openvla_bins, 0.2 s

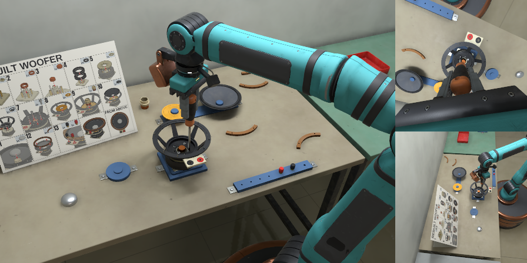R -22 -59 1104, -1 76 65, -55 53 -64, 33. Camera 901, 3 -75 -66

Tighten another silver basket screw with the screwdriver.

128 128 128 126 191 184 54
